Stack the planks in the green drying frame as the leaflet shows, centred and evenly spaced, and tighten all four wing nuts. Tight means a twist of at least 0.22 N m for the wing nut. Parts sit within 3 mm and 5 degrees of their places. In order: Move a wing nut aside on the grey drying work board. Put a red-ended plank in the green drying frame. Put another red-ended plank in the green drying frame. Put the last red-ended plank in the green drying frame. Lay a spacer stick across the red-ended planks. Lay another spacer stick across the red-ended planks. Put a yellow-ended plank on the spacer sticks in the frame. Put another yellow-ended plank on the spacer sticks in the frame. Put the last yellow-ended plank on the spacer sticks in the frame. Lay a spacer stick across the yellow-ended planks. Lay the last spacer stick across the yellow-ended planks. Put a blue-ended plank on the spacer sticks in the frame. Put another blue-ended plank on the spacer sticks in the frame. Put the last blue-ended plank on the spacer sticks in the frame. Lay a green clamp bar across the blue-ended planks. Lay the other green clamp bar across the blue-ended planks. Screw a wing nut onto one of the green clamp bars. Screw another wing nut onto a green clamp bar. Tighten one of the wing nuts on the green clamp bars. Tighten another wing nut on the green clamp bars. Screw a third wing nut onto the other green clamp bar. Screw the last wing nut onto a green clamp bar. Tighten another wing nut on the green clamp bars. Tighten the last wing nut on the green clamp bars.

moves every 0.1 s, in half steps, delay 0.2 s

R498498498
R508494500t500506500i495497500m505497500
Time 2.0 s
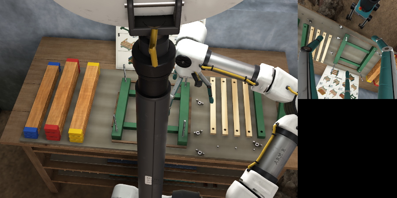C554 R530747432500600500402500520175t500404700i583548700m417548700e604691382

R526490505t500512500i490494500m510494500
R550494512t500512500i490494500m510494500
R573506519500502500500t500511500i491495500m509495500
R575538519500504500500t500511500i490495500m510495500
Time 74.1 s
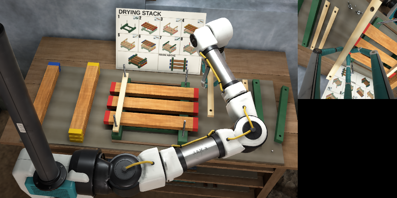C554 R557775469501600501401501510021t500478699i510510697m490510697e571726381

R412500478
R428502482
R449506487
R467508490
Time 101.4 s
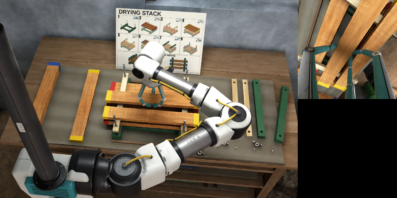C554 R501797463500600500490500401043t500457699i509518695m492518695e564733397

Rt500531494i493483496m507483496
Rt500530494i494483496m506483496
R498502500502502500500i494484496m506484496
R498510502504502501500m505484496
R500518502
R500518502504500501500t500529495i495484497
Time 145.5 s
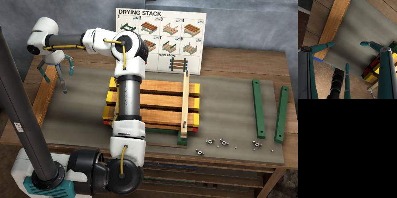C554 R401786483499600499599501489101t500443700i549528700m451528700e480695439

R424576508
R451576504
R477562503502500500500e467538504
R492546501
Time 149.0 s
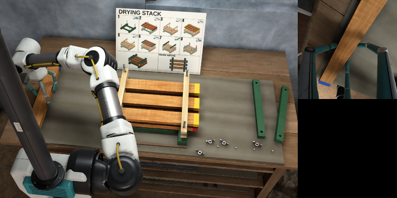C554 R379814487500600499599500489074t500455700i537521700m463521700e456715443

Rt500527495i476486492m525486492
Rt500534492i466479487m534479487
Rt500533492i474478489m525478490
Rt500540490i482475491m517475492
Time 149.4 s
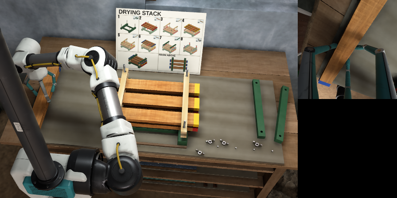C554 R379814487500600499599500489058t500456699i525519698m475519698e456715443

Rt500538491i492475495m508475495
Ri494474495m506474495
Ri495473495m504474495
Rt500537491i497473495m503474495
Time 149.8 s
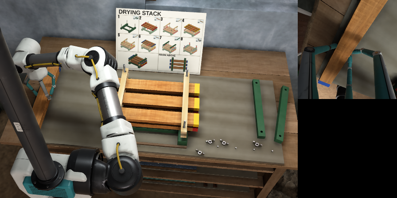C554 R379814487500600499599500489044t500456699i511517695m489517695e456715443

R498496498t500537492i499473496m501474496
R498484498t500537492i501473496m499474496
R500466498500498498500
R504438497500492498500i503473495m497474496
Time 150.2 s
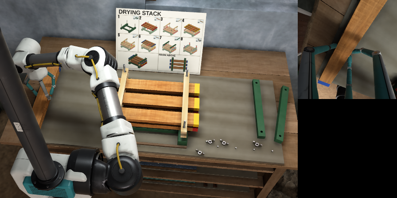C554 R379814487500600499599500489044t500455699i511516696m488516696e456715443

R511418495500482500500e517460494
R525398491500470500500i483482491m517482492e533446492
R540390485500462500500t500540491i482482491m519482491e551444495
R559394478500456500500e575444494
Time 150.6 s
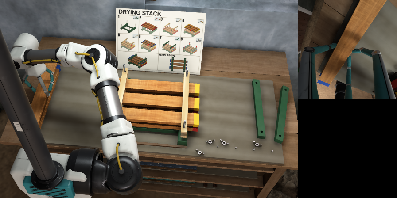C554 R380806487500600499600500494044t500454699i512515696m487515696e458710442

R576406474500454500500t500537492i485480492m515480492e588448494
R593420472498454500500t500534493i490480494m509480494e602456491
R601432469498454500500t500531494i495481496m505481496e609460486
R610446464498454500500t500529494i496484496m505484496
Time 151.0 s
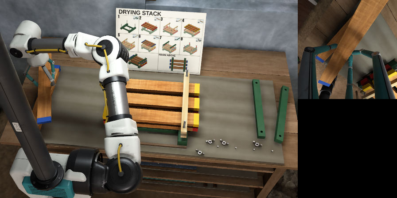C554 R389788484500600500598500519042t500457699i507518695m492518695e470700441

R612460463498454500500t500528495i497485497m503485497
R616470463498456500500i497485497
R616478463498456500500t500527495i497485497m503485497
R616486463498456498500m503485497e617502467
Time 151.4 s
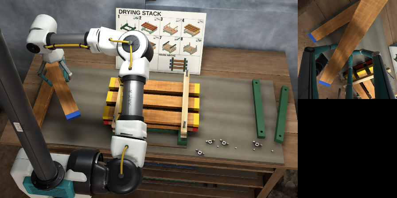C554 R408778478500600500589500546043t500456699i508518695m492518695e490693438

R616490461498454498500i498485497e612504463
R616494461498454498500e611510458
R618496461498454500500e611516452
R618498463498456500500
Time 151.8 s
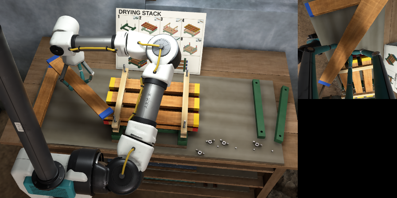C554 R430775472500600500573500569043t500456699i508518695m491518695e512693432

R618498463500456498500
R616498463500456498500
R616500461498454498500
R616504461498454498500e595536426
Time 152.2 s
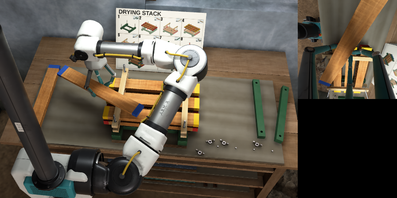C554 R451775465500600500551500586043t500456699i508518695m492518695e532696423

R616506463498456498500e589536421
R616512463498462498500e586538415
R614516463498468500500e581542410
R608526464498480500500e572548413
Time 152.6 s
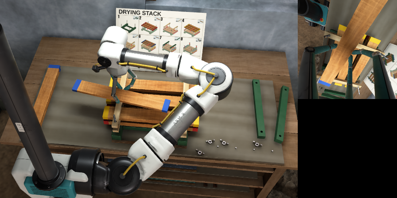C554 R472776459501600500525500597043t500456699i508518695m492518695e549702410

R597532467e561546417
R576538474500498498500
R551542481
R528538490
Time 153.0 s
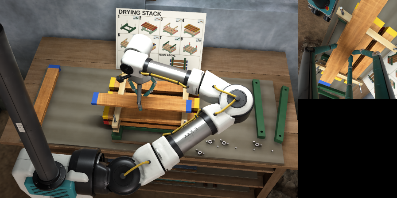C554 R493781453500600500511500599043t500456699i508518695m492518695e562710394

R511530495
R501516496
R498506498
hold
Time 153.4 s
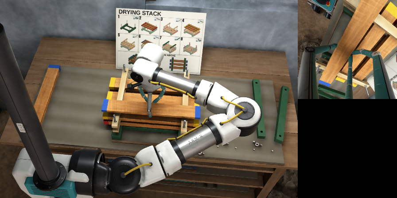C554 R500788451501600500510500599043t500456699i508518695m492518695e566715389

hold
hold
hold
R496496497
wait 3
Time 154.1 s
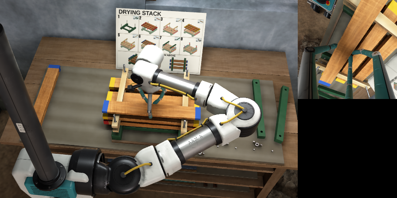C554 R500790451501600500510500599043t500456699i508518695m492518695e566715389

hold
R496496499
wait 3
R496502497498500500500
R497508496
R495512495498502500500
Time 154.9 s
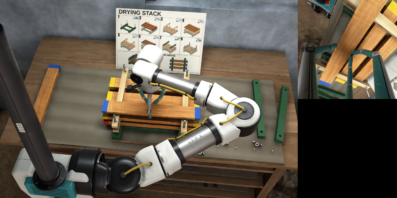C554 R500790451501600500510500599043t500456699i508518695m492518695e566715389

R497512496
R496510497
R496506497
R496502497
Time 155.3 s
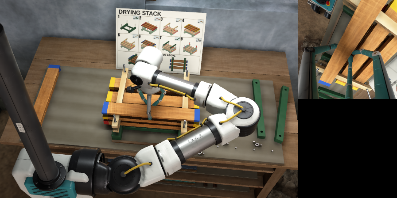C554 R499792450501600499511501599043t500456699i508518695m492518695e566716389

hold
R498500498
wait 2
R498496498
R498494498
R498494500
R498494500
R498496502
